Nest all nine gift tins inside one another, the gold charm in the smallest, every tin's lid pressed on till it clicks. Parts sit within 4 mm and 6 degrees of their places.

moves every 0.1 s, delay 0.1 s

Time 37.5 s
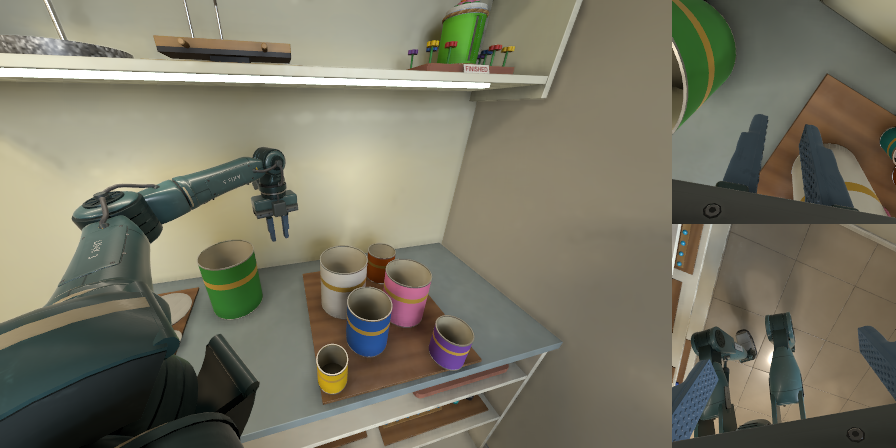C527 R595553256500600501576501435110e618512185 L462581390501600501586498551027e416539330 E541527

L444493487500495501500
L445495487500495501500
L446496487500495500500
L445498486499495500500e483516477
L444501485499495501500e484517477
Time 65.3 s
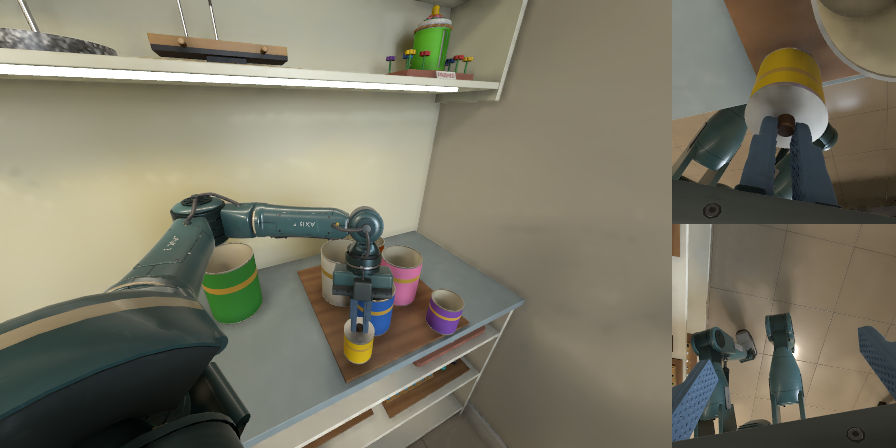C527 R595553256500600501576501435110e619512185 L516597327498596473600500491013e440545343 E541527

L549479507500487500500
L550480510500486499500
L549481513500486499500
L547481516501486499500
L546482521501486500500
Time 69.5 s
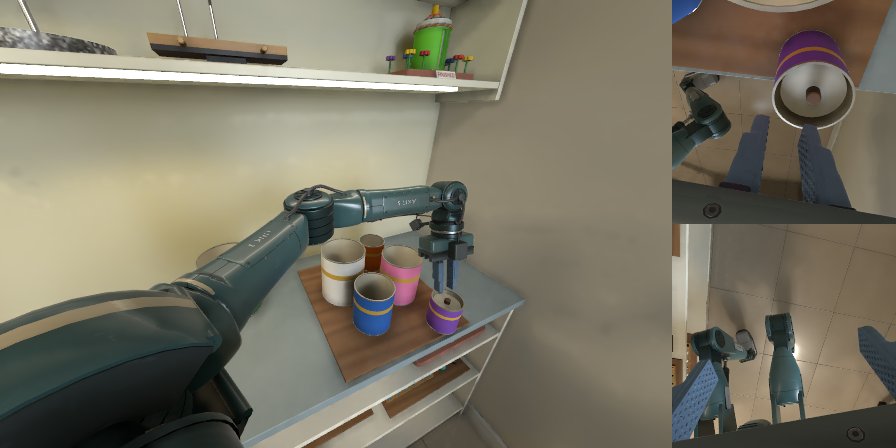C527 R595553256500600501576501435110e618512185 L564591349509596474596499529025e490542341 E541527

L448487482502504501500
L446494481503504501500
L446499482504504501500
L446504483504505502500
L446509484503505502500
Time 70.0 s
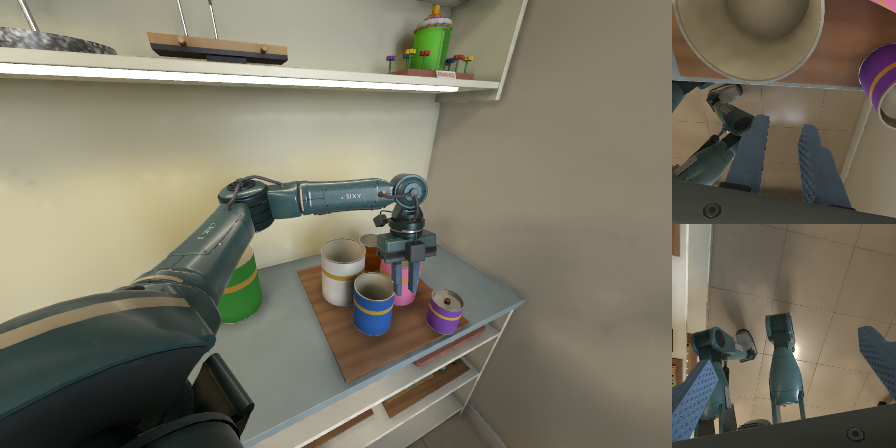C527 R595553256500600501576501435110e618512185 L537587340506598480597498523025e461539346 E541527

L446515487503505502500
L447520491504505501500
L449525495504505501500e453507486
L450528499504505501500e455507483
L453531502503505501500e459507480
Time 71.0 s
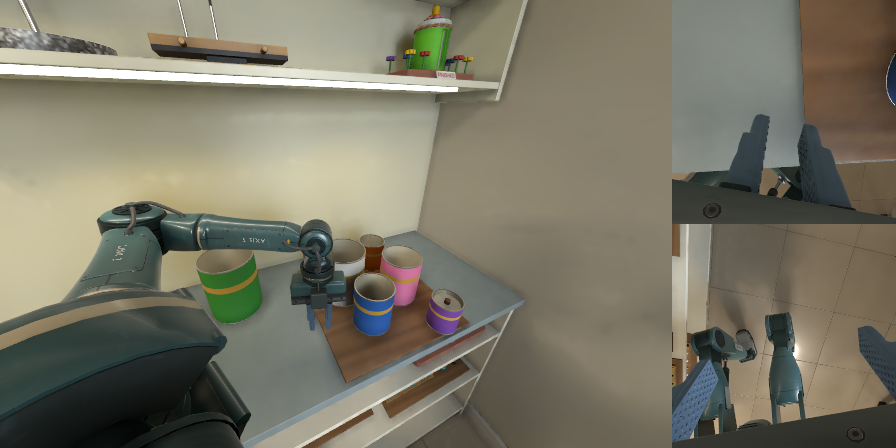C527 R595553256500600501576501435110e618512185 L493609337502599490600499510025e418545333 E541527

hold
L500500500
B501500501
B503498506
B506494517
B510490530
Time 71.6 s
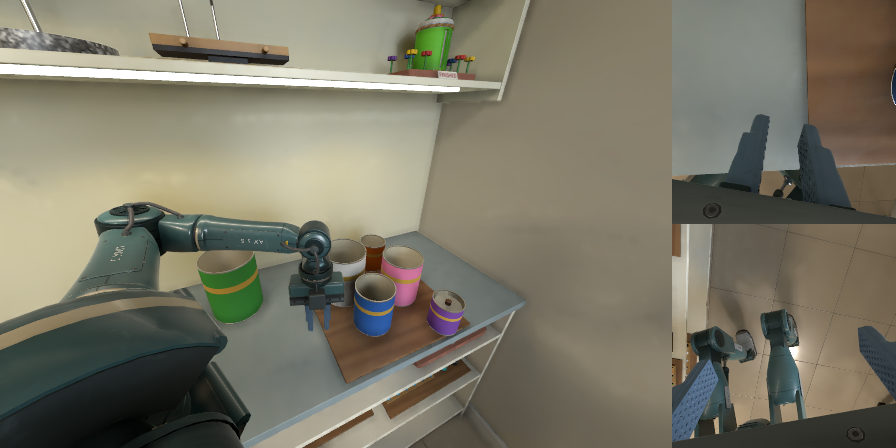C527 R595553256500600501576501435110e619512185 L493609337502599490600499510025e418546332 E541527

B514486542
B518483553
B521481562
B524479570
B526477575
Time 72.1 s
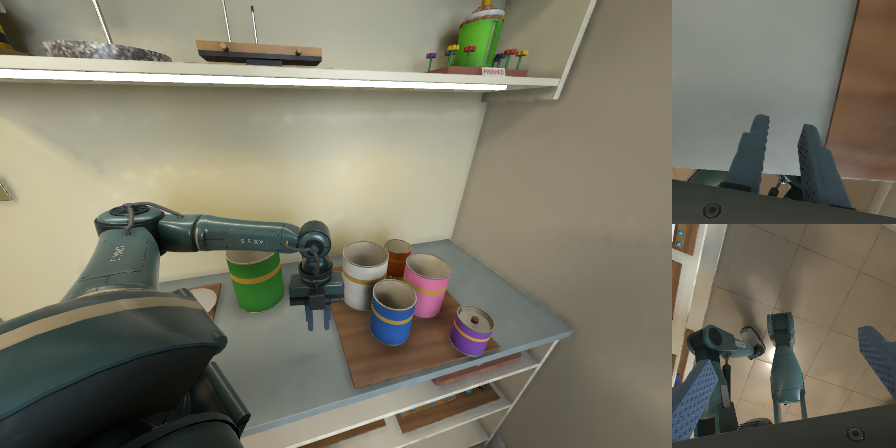C527 R595553256500600501576501435110e618512186 L493609337502599490600499510025e417546332 E541527

B528476579
B528476580
B528476579
B526477576
B524479571
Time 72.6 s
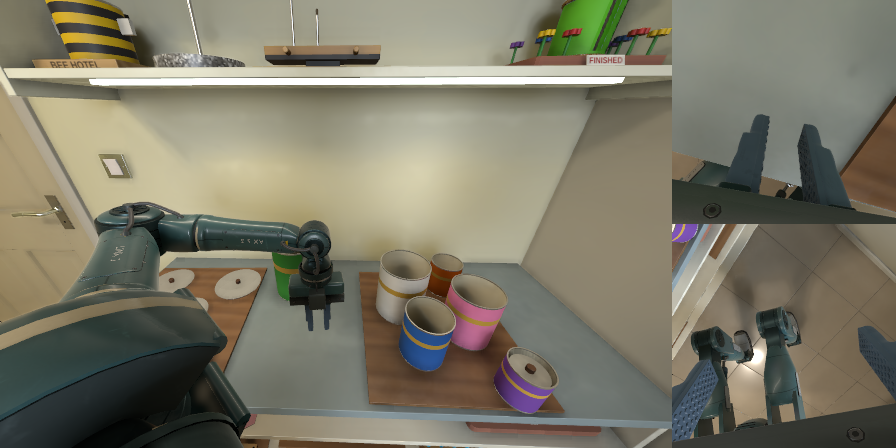C527 R595553256500600501576501435110e615512182 L493609337502599490600499510025e419546334 E541527

B522481564
B519483555
B515486545
B511489534
B507493522
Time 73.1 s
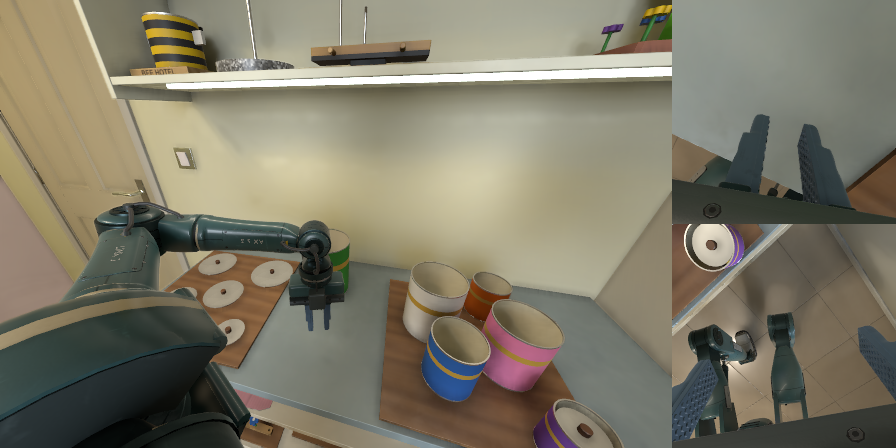C527 R595553256500600501576501435110e618512185 L493609337502599490600499510025e417546332 E541527

hold
hold
hold
L492500501 B500500501
L483499503
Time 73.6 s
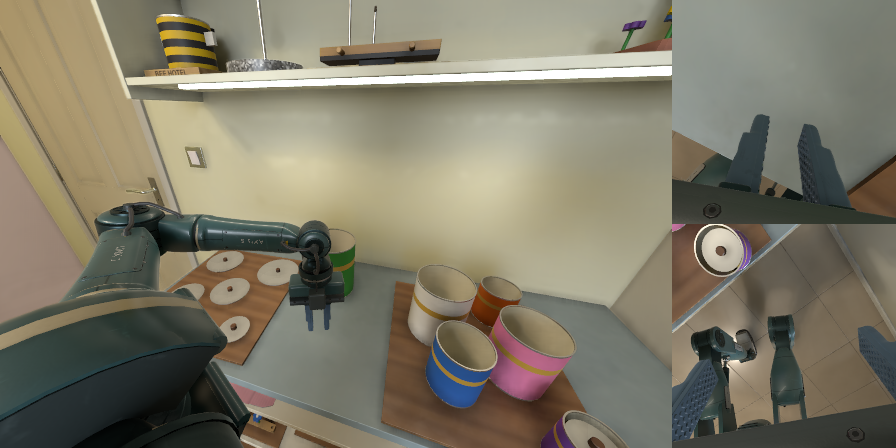C527 R595553256500600501576501435110e618512185 L493609337502599490600499509025e417546332 E541527

L469497506
L457496509
L449495510501502500500
L447494510503504500500
L446494510504504501500
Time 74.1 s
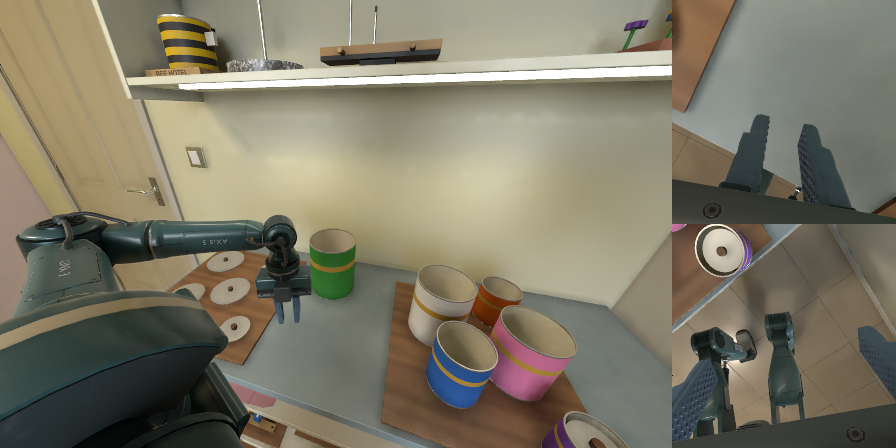C527 R595553256500600501576501435110e618512185 L475607341502600490600499509025e404545320 E541527

L446495510504504501500e472500458
L447498510504505501500e477501458
L448501509504505500500e480502459
L454505507504504500500e485500466
L465509505503503501500e490499475
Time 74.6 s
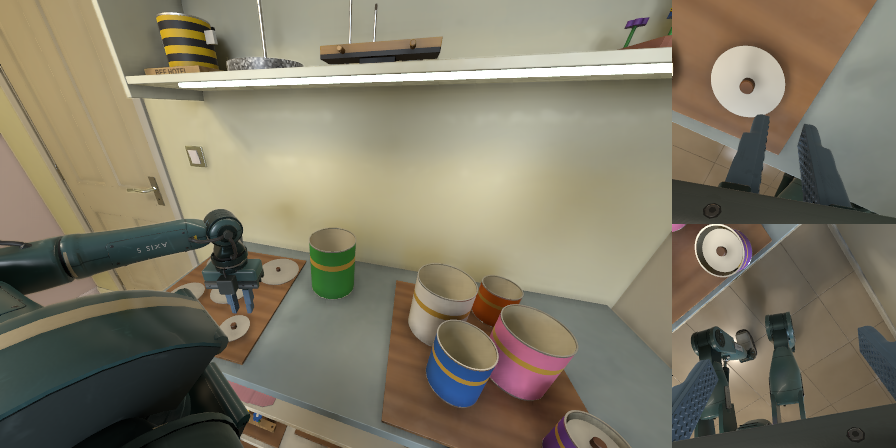C527 R595553256500600501576501435110e618511185 L445605346501600499600499500025e390544297 E541527

L480513504e495499488
L491514502e498500497
L498509501500500500500
L500504500
hold
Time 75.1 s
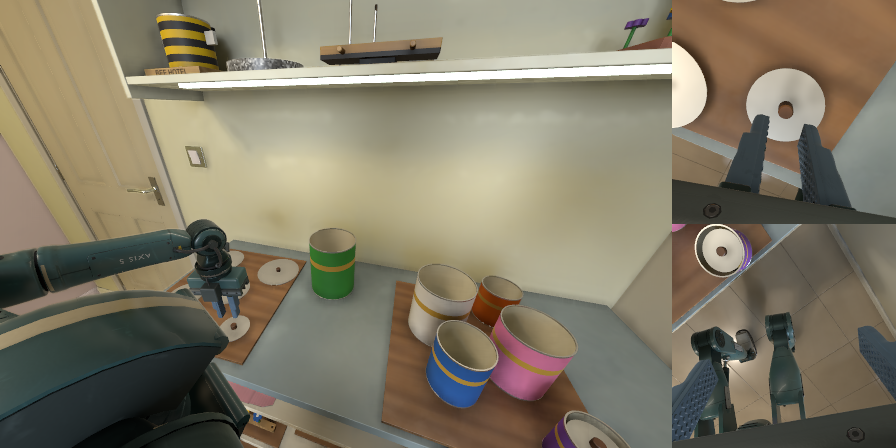C527 R595553256500600501576501435110e618511185 L437611347501600501600499498025e388544291 E541527

hold
L501505500
L501511500
L500518500
L500521500500500500496
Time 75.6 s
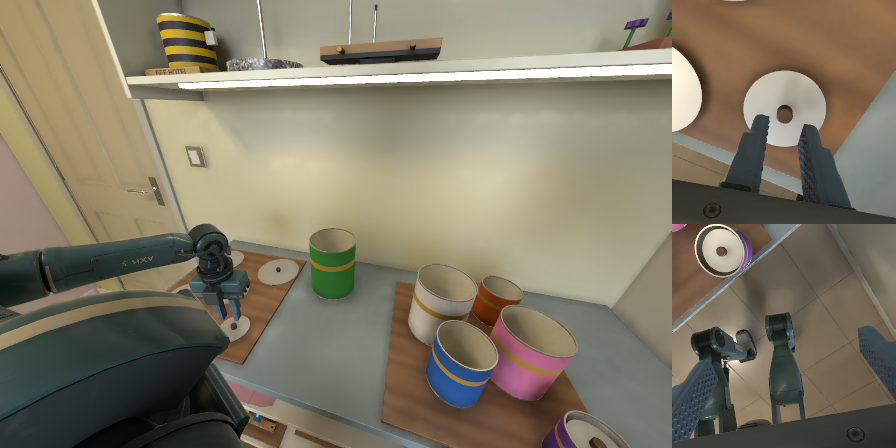C527 R595553256500600501576501435110e618511185 L437614347501600501600499498025e388544292 E541527

L500519500
L500514500
L500507500
hold
hold
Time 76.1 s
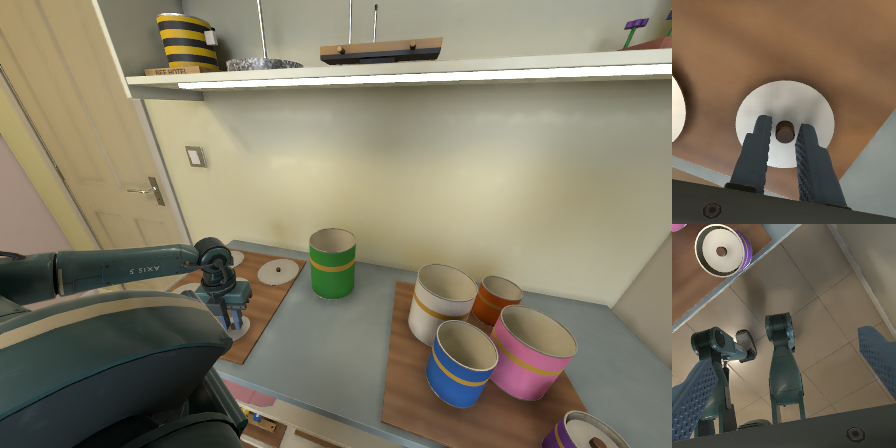C527 R595553256500600501576501435110e618511185 L437621347500600500600500498021e389544294 E541527

L500500500500500500480
hold
hold
hold
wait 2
L501493500
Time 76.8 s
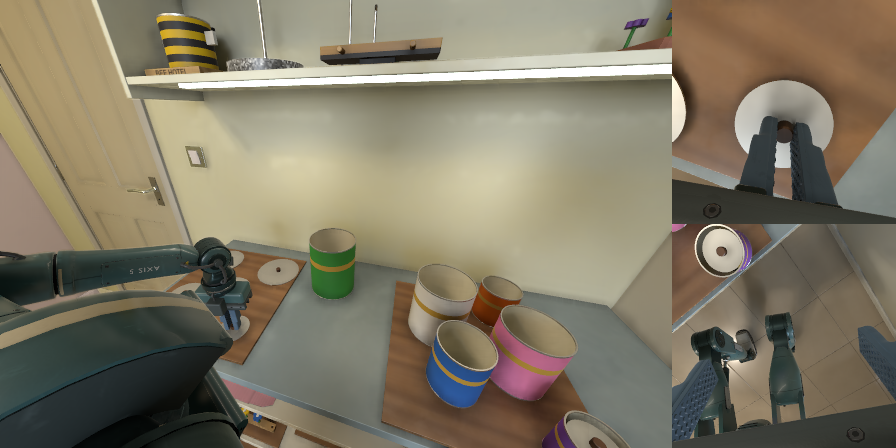C527 R595553256500600501576501435110e618511185 L437621347500600500600500498013e389544294 E541527

L500483499e497502493
L498470492e495503485
Re500499501 L496460485e493502476
L494457478e492501471
L492460475
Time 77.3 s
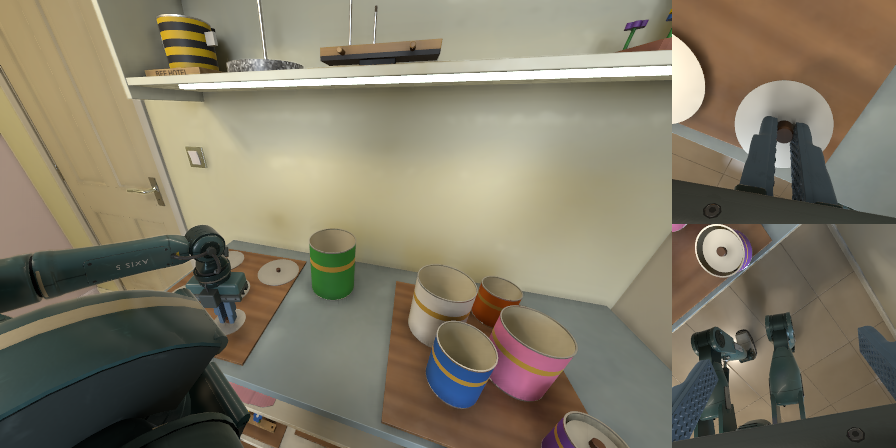C527 R595553256500600501576501435110e618512185 L437611344501600501600499498013e387545288 E541527

L493469479
L495480486
L498491493
hold
hold
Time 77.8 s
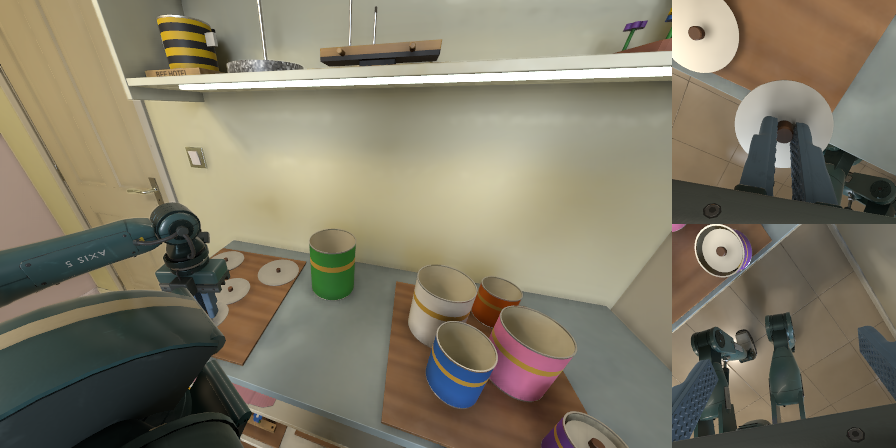C527 R595554256500600501576501435110e618512185 L434597336500600501600500497013e385545278 E541527

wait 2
B500500499
B500500494
B500500483
B500500470
B500500458
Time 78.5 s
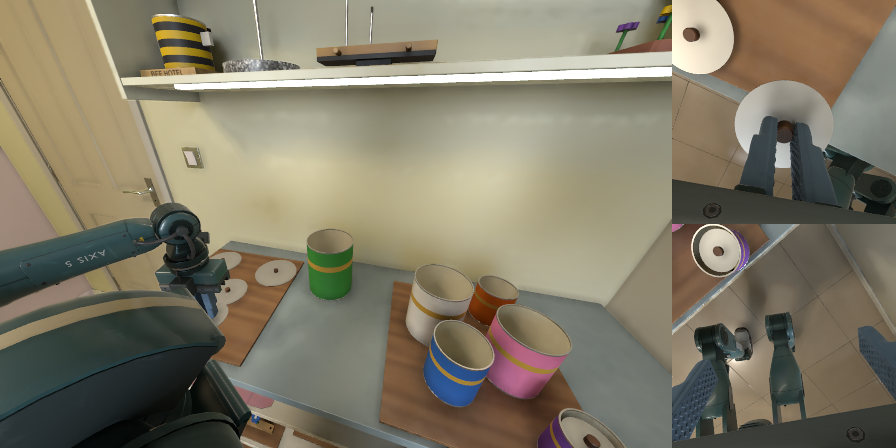C527 R595554256500600501576501435110e619512185 L434597335500600500600500498013e385545278 E541527

B499500448
B499500438
B499501430
B499501425
B499501422
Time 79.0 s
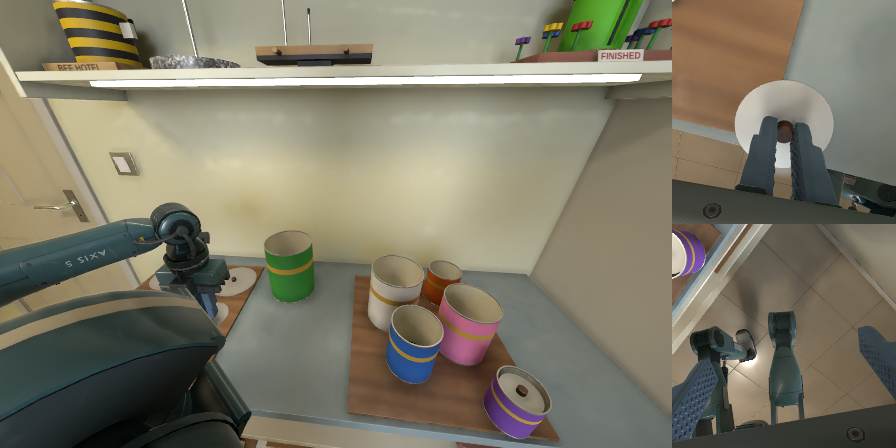C527 R595554256500600501576501435110e618512185 L434597335500600500600500497013e385545278 E541527

B499500420
B499500420
B499501422
B499501428
B499501435
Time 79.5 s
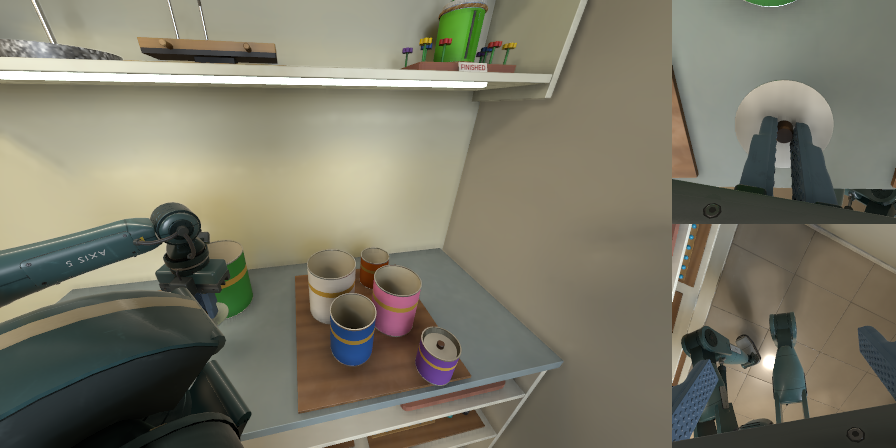C527 R595554256500600501576501435110e618512185 L434597335500600500600500498013e385545278 E541527

B499500443
B500500453
B500500464
B500500476
B500500488
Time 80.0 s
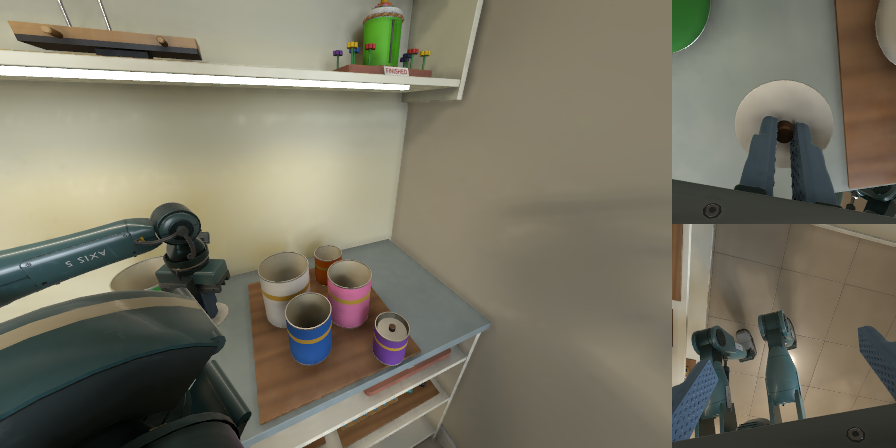C527 R595554256500600501576501435110e618512184 L434597335500600500600500498013e385545279 E541527

hold
hold
hold
hold
L506495500
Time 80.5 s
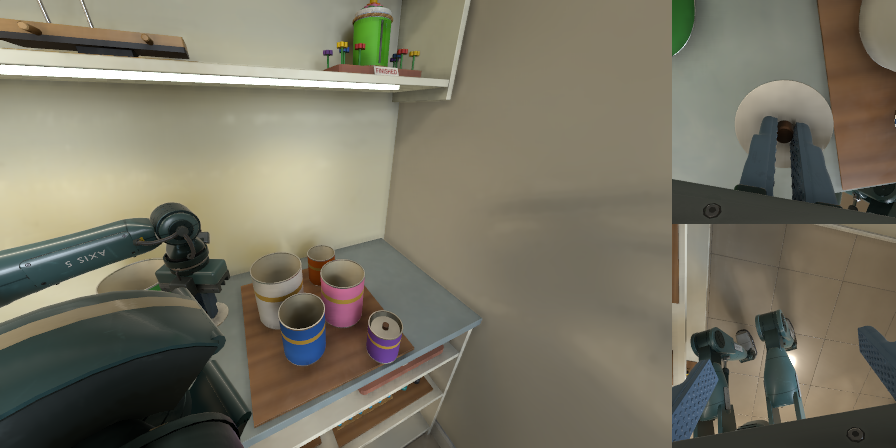C527 R595554256500600501576501435110e619512185 L434597335500600500600500497013e385545278 E541527

L513489500
L526481501500501500500
L536475501500502500500
L543473501500503500500
L546474500500503500500
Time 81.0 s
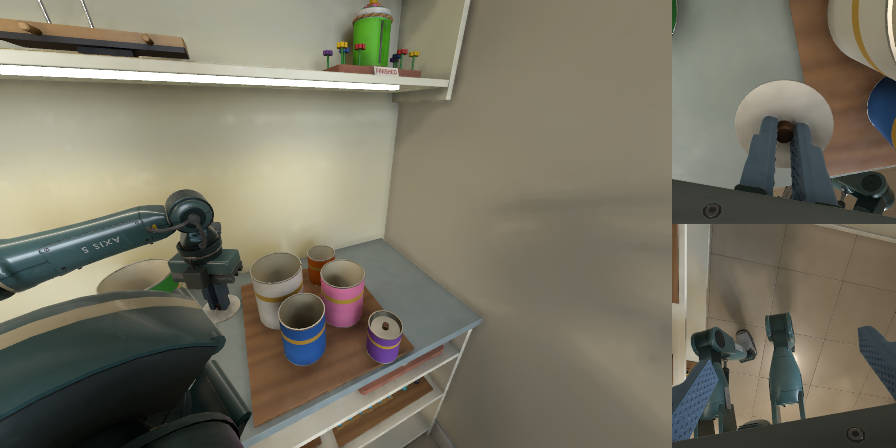C527 R595554256500600501576501435110e619512185 L444590336500600501600500496013e386544287 E541527

L549477498499504500500
L551482497499504499500
L553488496500503499500
L554494496500503499500
L554500497500503500500
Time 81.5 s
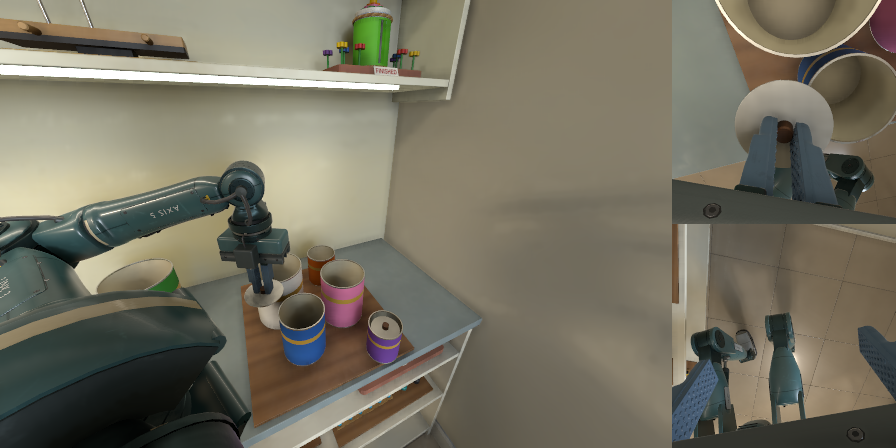C527 R595554256500600501576501435110e619512185 L469579334500600500600500490013e399543314 E541527

L554505498500503500500
Re500500500 L554508498500503499500e549499538
L553510499500504499500
L553510501500504499500
L553513502500503500500
